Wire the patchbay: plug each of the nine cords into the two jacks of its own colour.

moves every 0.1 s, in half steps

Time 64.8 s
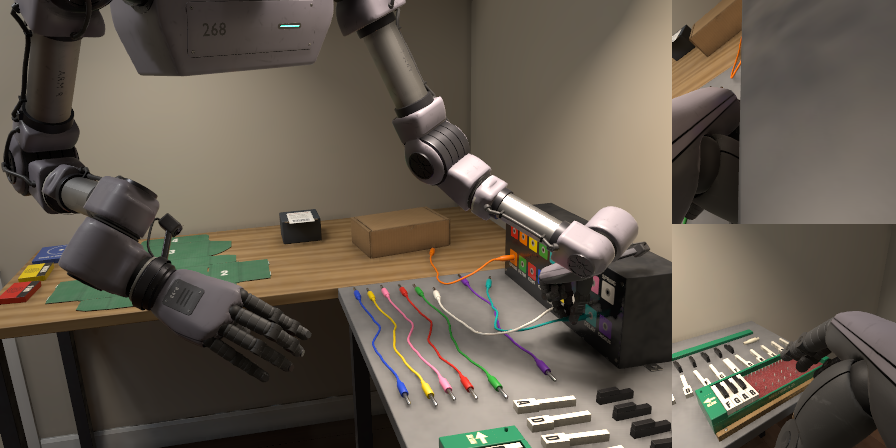C517 R473586418558575533568479429096t515488623i526605624m505606625r484606622l460602603e382540483 L603632513503600502533501406005t511467625i521446626m505447625r488457556l472460551e542552519

Lt505485495i500502497m500500497r500501505l500501504
Lt504501499i501490500m500491500r500504507l501502508
Lt504504499i501490499m500490500r500502507
Lt504505500i501491499m500492501r500501506
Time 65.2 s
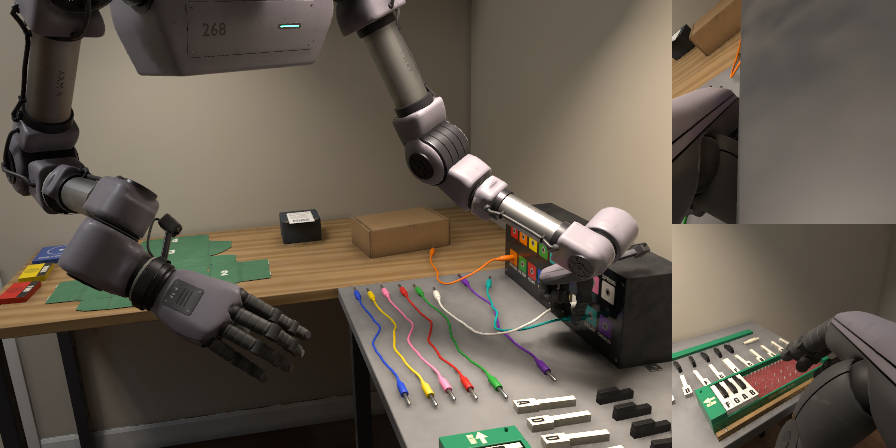C517 R473586418558575533568479429096t515488623i526605624m505606625r484606622l460602603e382540483 L603632513503600502533501406017t514469624i522437626m505437625r489461564l473462559e542552519

Lt503504500i500496499m500496500
Lt501501500i500499500m500499500
L496500499500502500500
L483502495501508494500t499499500
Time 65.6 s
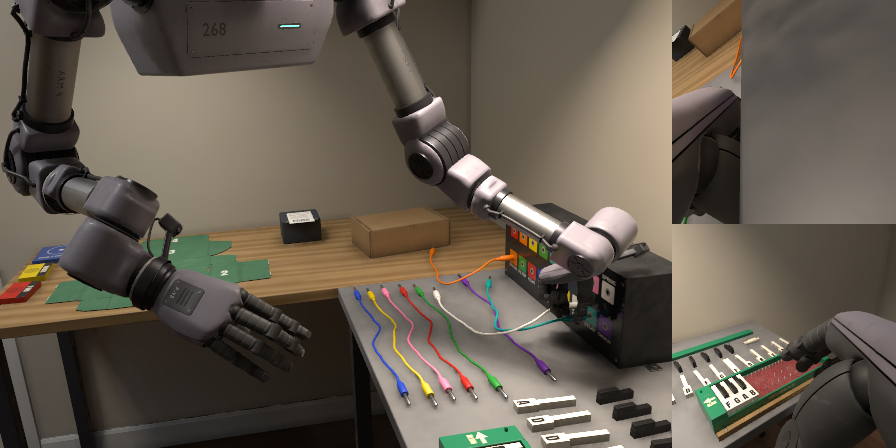C517 R473586418558575533568479429096t515488623i526605624m505606625r484606622l460602603e382540483 L603632513504600502532501405021t516471624i522435625m505435625r489460566l473462559e541552519

L468504492502514489500
L472504493
Li500502500m500502500
Lt500496500i500505500m500505500
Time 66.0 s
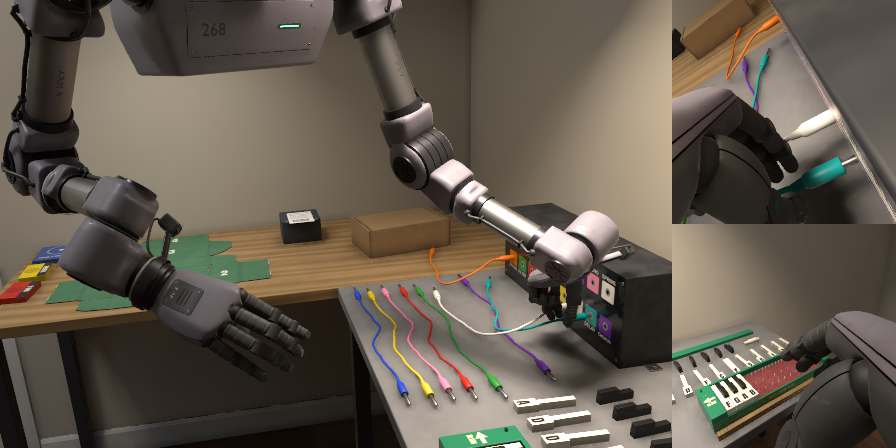C517 R473586418558575533568479429096t515488623i526605624m505606625r484606622l460602603e382540483 L599632512508600502526500404019t515470624i522436625m505436625r489460566l473462559e535554522

hold
Lt500496500i500505500m500505500
Lt500496500i500505500m500505500
L500500500i500505500m500505500
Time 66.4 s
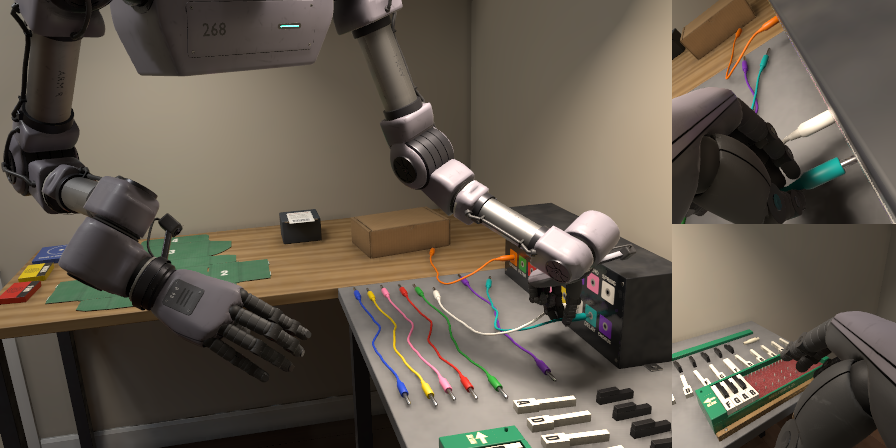C517 R473586418558575533568479429096t515488623i526605624m505606625r484606622l460602603e382540483 L599633512508600502527500404009t515466624i521442625m505442625r489460566l473462559e535554521

Lt500496500i499505500m500505500
Lt500501500i499506500m500506500
Li499506500m500506500
Li500501499m500507499
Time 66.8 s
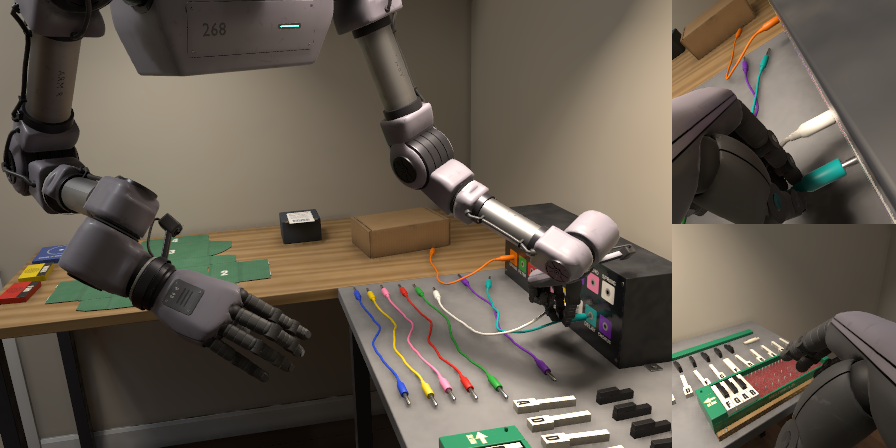C517 R473586418558575533568479429096t515488623i526605624m505606625r484606622l460602603e382540483 L599632512508600502527500404005t515467625i521448626m505447627r489460566l473462559e535554522

Lt500498499i500501499
Lt501481494i499510496m500509495r500500498l500500499
Lt504466485i498518492m500516489r500500497l500500497
Lt506456476i498524488m500521485
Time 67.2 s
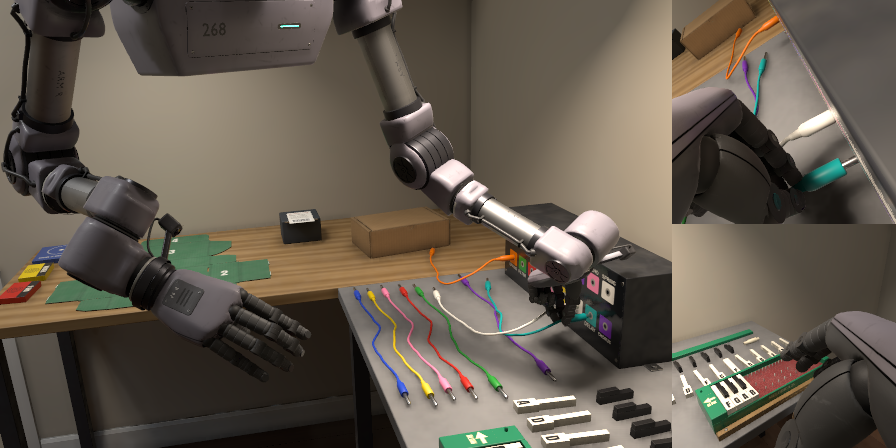C517 R473586418558575533568479429096t515488623i526605624m505606625r484606622l460602603e382540483 L599633512508600502526500404000t515465624i521449625m505450625r489460564l473462557e535554522

Lr500500497
Lm500519487r500500497l500500498
Li498525488m500520487l500500498
Lt507458476r500500497l500500498
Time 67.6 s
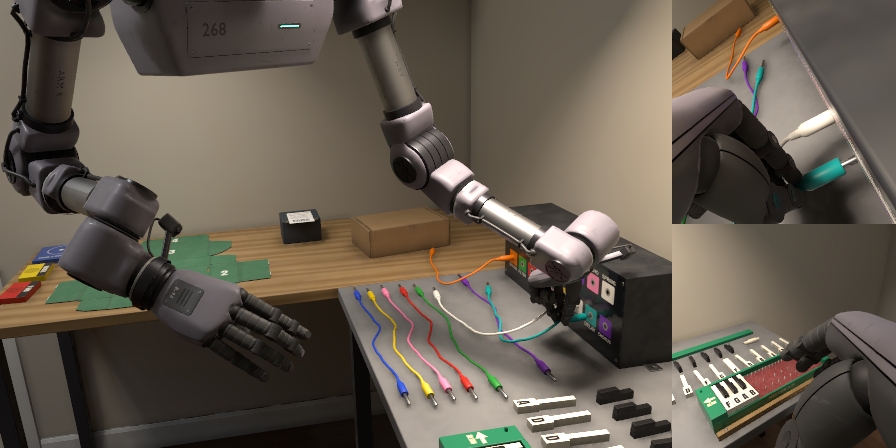C517 R473586418558575533568479429096t515488623i526605624m505606625r484606622l460602603e382540483 L599632512508600502526500404000t515463624i521449626m505451625r489460561l473462555e535554522

Li498526487l500499498
Lm500521486r500499497l500499498
L508498500
L519496502t507457475i498526486r500499498l500499498
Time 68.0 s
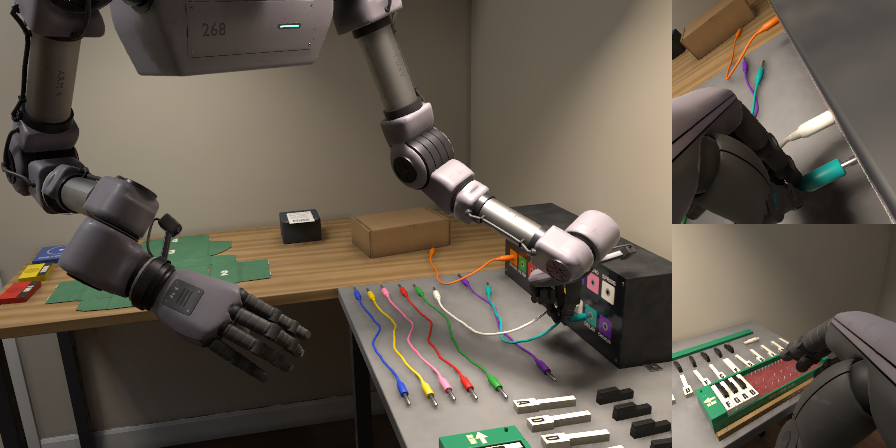C517 R473586418558575533568479429096t515488623i526605624m505606625r484606622l460602603e382540483 L599632512508600502527500404000t514463624i521449626m505451625r488459558l473461553e535554522

L521494502
L523492504
L523492504r500499499l500499499
L523492502t507458477i498526487m500520487
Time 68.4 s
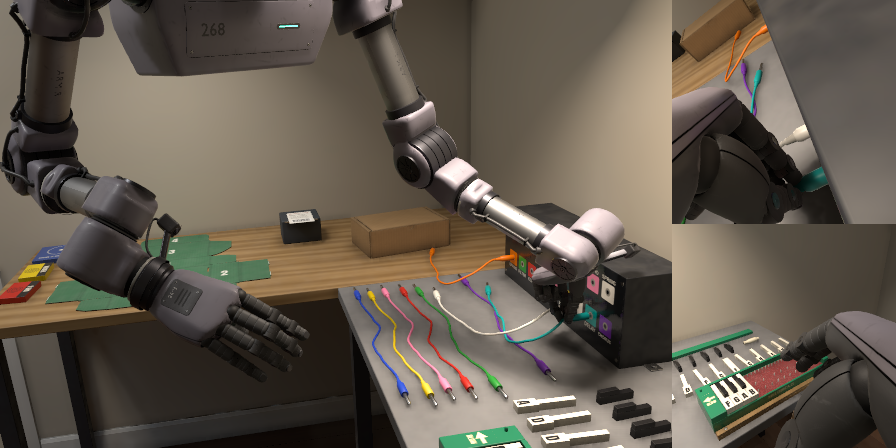C517 R473586418558575533568479429096t515488623i526605624m505606625r484606622l460602603e382540483 L601632512507600502527500404000t514463624i521449626m505451625r488458556l472460551e537554521

L518494500t507458475m500520486r500498499
L516496499
L516496501t507461479i498525488m500519488
L516494501t506465483i498522490m500517490r500500501
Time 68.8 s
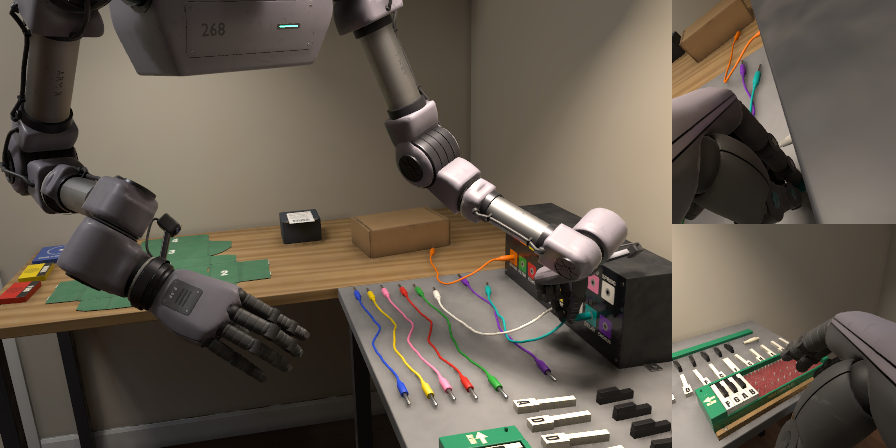C517 R473586418557575533568479429096t515488623i526605624m505606625r484606622l460602603e382540483 L602632512507600503527501404000t514463624i521449626m505451625r488457556l472459551e538553520

L516494501t505470486i498519491m500515491r500501501l500501501
Lt504474490i499516493m500512493r500501502l500501502
Lt503479493i499513495m500510495r500501502
Lt502482494i499512495m500508495r500501503l500501502
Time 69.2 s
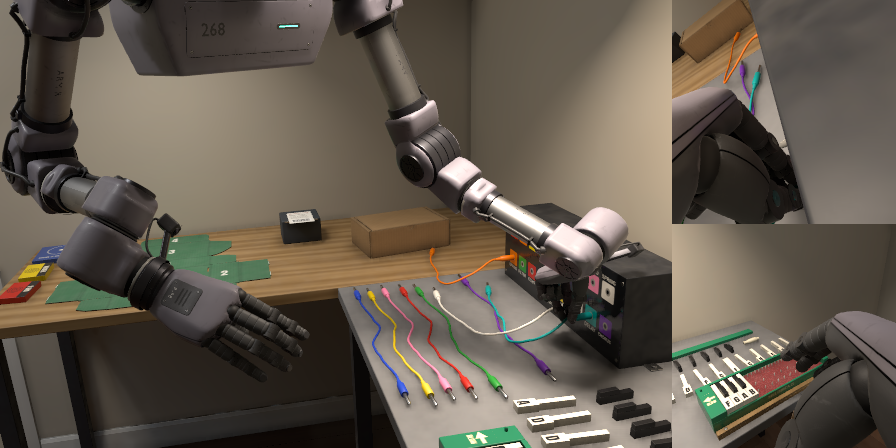C517 R473586418557575533568479429096t515488623i526605624m505606625r484606622l460602603e382540483 L602632513507600502527501404000t514464625i521449626m505451626r488458558l472460553e538553520

Lt502480493i499513495m500509495l500501502
L516496499
L520496500t503477492i499514495m500511494
L525496501
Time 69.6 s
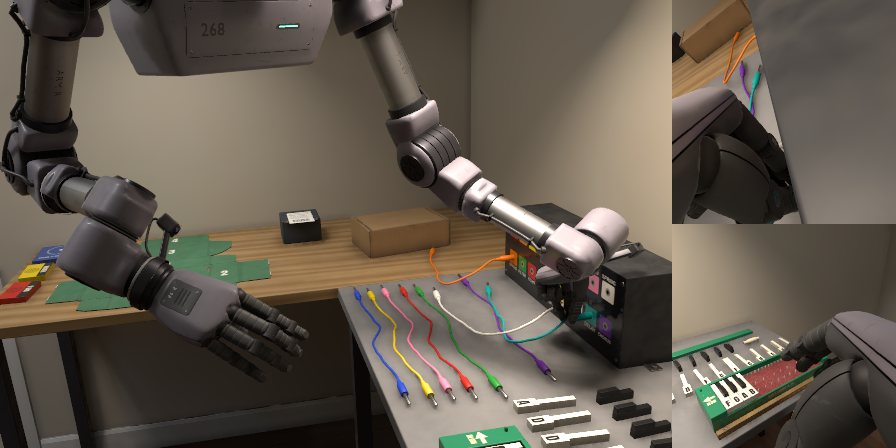C517 R473586418557575533568479429096t515488623i526605624m505606625r484606622l460602603e382540483 L602632513507600502527501404000t514464625i521449626m505451626r488459560l473461554e539553520

L527496501t503475490i499515493m500512493
L527496503
Lt504474489i499517493m500513492
Lt504473489
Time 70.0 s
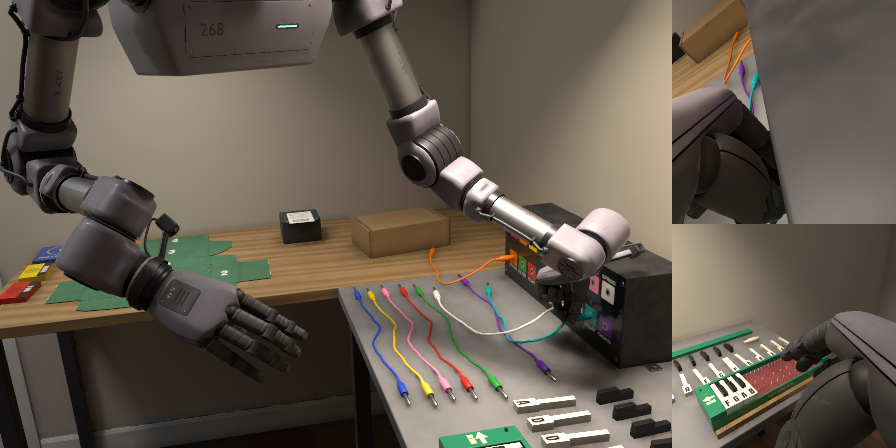C517 R472586418557575533568479429096t515488623i526605624m505606625r484606622l460602603e382540483 L602632513506600502527501404000t514463625i521448626m505451626r488458560l473461554e539553520

Lt504472488i498519492m500514492
L525494501l500500499
L515496501t504477491i499513495m500509494r500500501l500500501
L502498500t502492497i500498500m500496498r500501504l500501503
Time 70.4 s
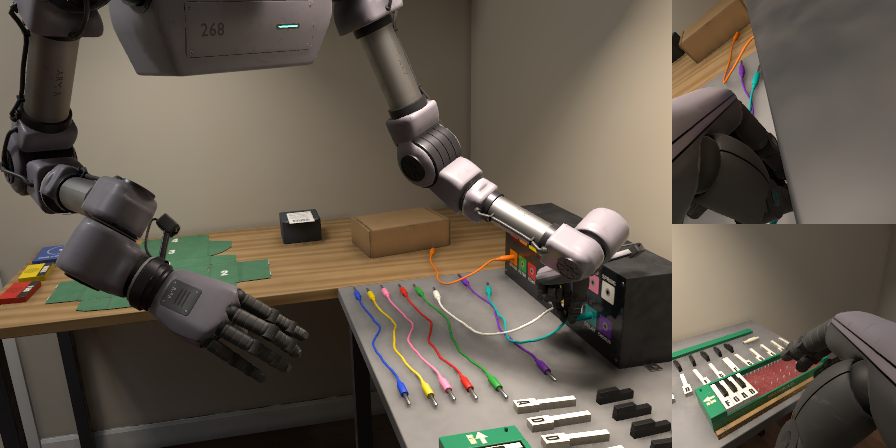C517 R473586418557575533568479429096t515488623i526605624m505606625r484606622l460602603e382540483 L602632513507600502526500404000t514463625i521448626m505450626r488459560l473461554e539553520

L498500500t501506499i501489499m500486499r500501505l500501505
L500500500t501509500i501487499m500485499r500501505l500501504
Lt501510500i501487499m500488500
Lt500506500i501494500m500495500l500500501
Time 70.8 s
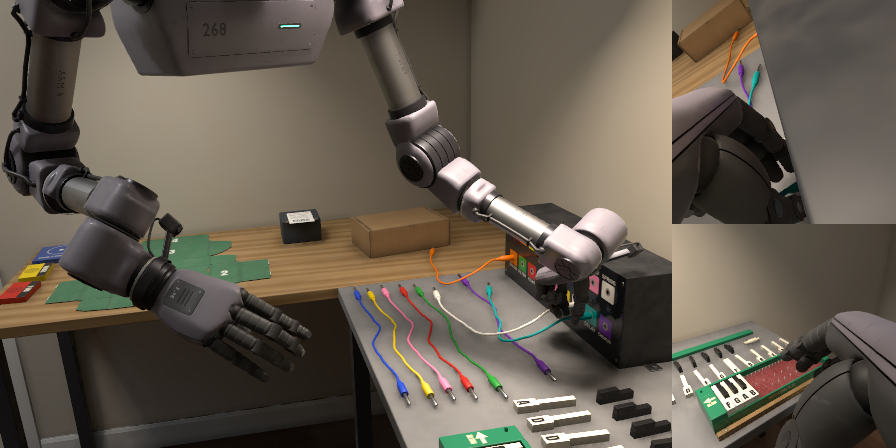C517 R473586418558575533568479429096t515488623i526605624m505606625r484606622l460602603e382540483 L602632513508600502526500404023t515472624i522434625m505434625r489460566l473463559e538554521

Lt500501500i500499500
Lm500501500
L500498500i500501500
L496490499
L492482500500502500500
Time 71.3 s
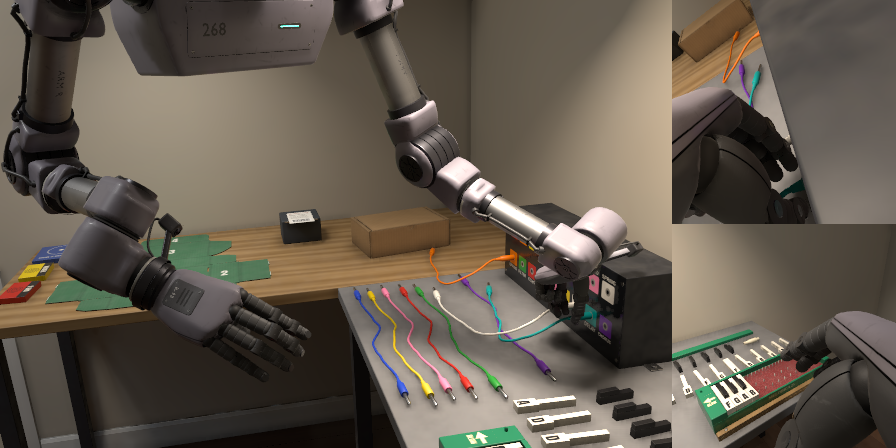C517 R473586418558575533568479429096t515488623i526605624m505606625r484606622l460602603e382540483 L602631512508600502527500404022t515472624i522434625m505434625r489460566l473462559e537554521

L481474498500506500500
L473470495500516500500
L462474491500536500500
L457484488500554500500
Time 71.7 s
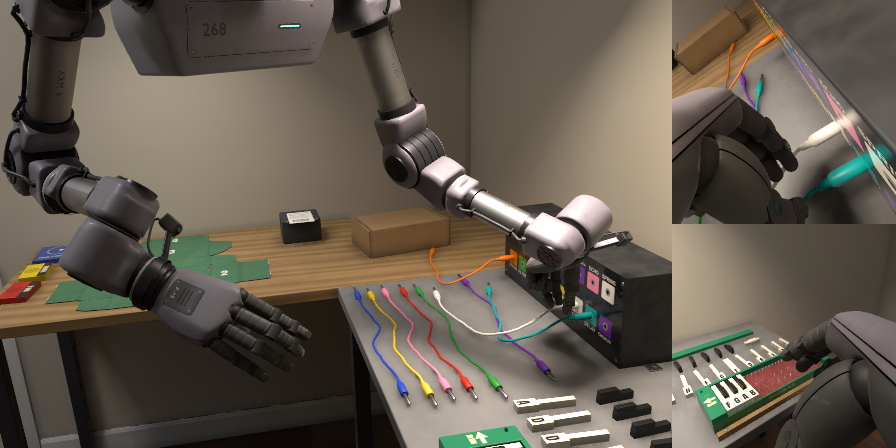C517 R473586418558575533568479429096t515488623i526605624m505606625r484606622l460602603e382540483 L597625511509600501514500401022t515472624i522434625m505434625r489460566l473462559e530555528

L457492486502570500500
L462494483502578500500
L465498478500584500500
L469504476500584498500
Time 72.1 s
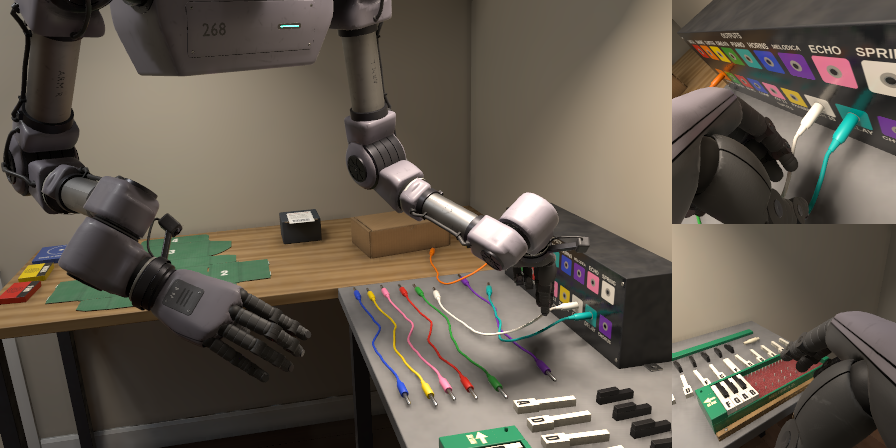C517 R473586418558575533568479429096t515488623i526605624m505606625r484606622l460602603e382540483 L588624507508600497460501408022t515472624i522434625m505434625r489460566l473462559e513556535

L473510475500582498500
L477516474500584498500
L485524474500584498500
L491532477500580498500
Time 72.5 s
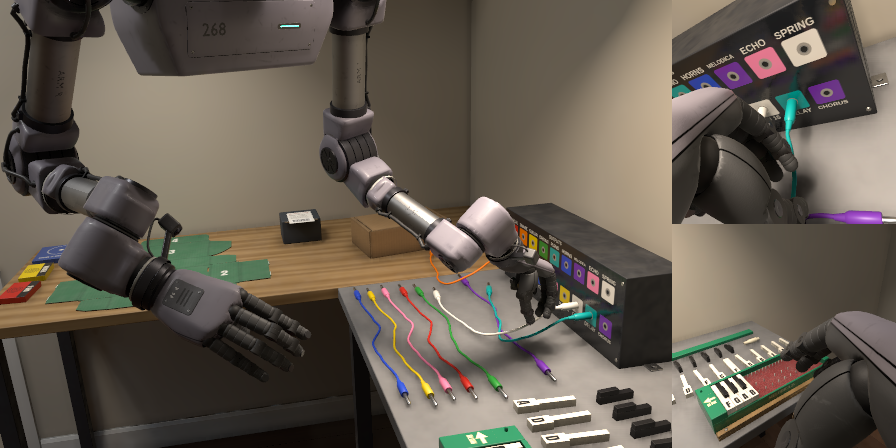C517 R473586418558575533568479429096t515488623i526605624m505606625r484606622l460602603e382540483 L584627502506600494416502446022t515472624i522434625m505434625r489460566l473462559e501554543

L495538485500568500500
L498538492498552500500
L499530496498532500500
L500520498498514500500
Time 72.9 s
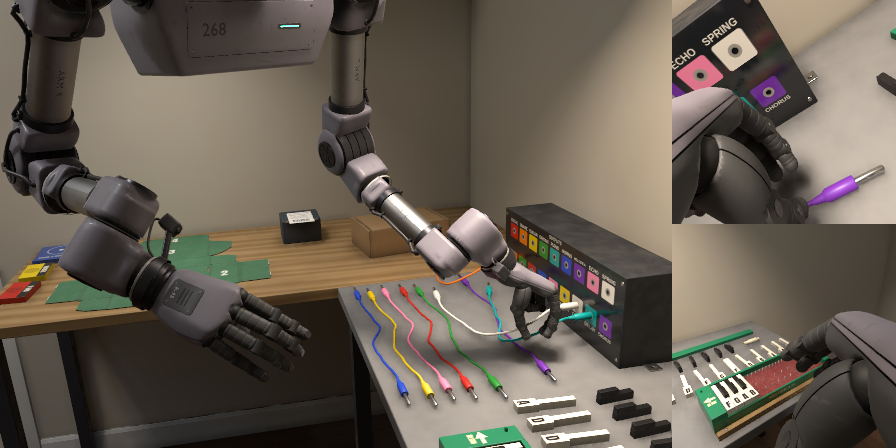C517 R473586418558575533568479429096t515488623i526605624m505606625r484606622l460602603e382540483 L583634500503600492402502482022t515472624i522434625m505434625r489460566l473462559e501552548

hold
hold
hold
hold
L503510495
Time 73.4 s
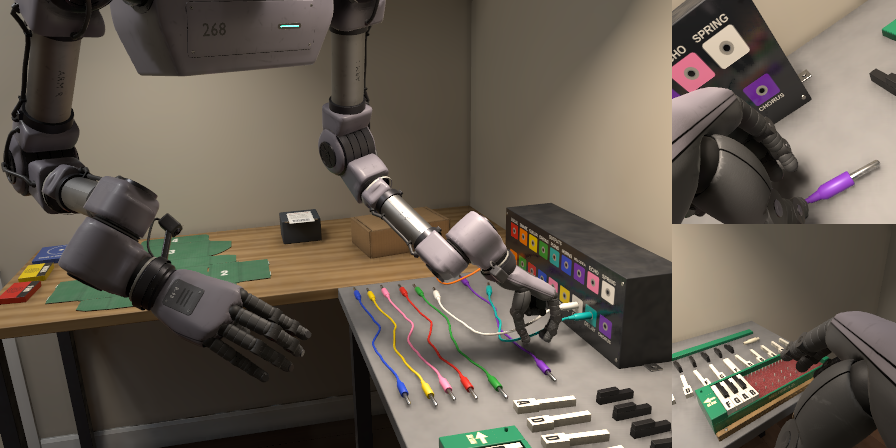C517 R473586418558575533568479429096t515488623i526605624m505606625r484606622l460602603e382540483 L583635499503600492401501484022t515472624i522434625m505434625r489460566l473462559e501552548

L504520489500502500500
L505532483500504500500
L505538483500504500500
L504536489
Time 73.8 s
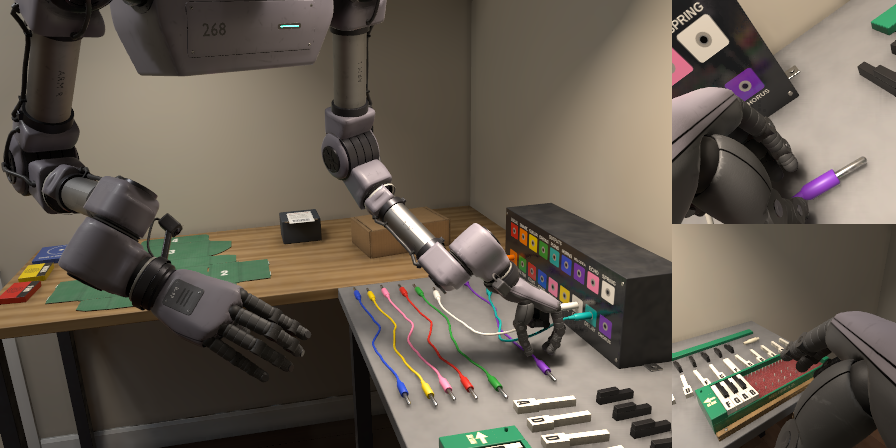C517 R473586418558575533568479429096t515488623i526605624m505606625r484606622l460602603e382540483 L584640497503600492401501486022t515472624i522434625m505434625r489460566l473462559e503554543

L503528495
L500522500
L500516500
hold
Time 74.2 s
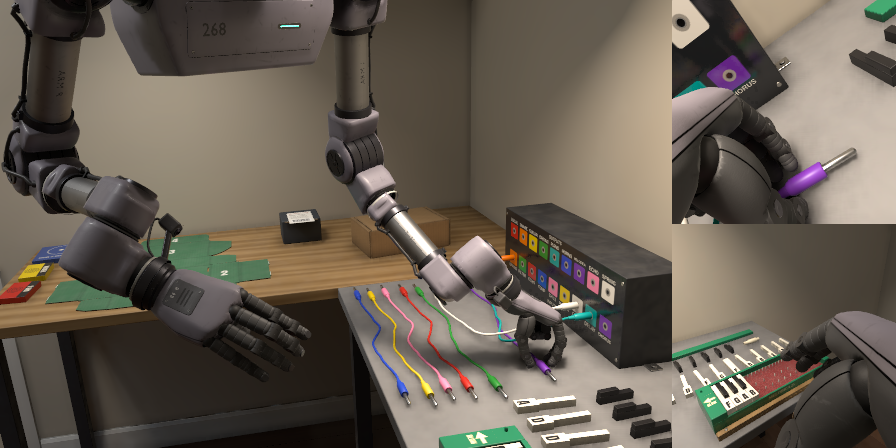C517 R473586418558575533568479429096t515488623i526605624m505606625r484606622l460602603e382540483 L584646496503600492401502487022t515472624i522434625m505435625r489460566l473462559e505555540

hold
Lt500497500i500503500m500502501
Lt500495500i500505500m500504501
L498506500i500505500
Lt500495500i500505500m500505500
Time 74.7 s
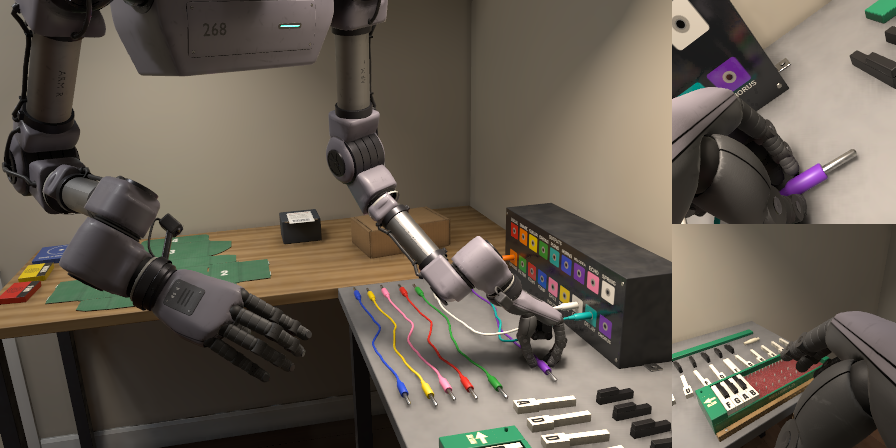C517 R473586418558575533568479429096t515488623i526605624m505606625r484606622l460602603e382540483 L585646496503600492401502487015t515468624i522439625m505438625r489460566l473462559e505555540

Lt500496500i500505500m500505500
Lt500495500i499505500m500505500
L496506501500500500500t501501500i500501500m500505501
Li500500499m500505500
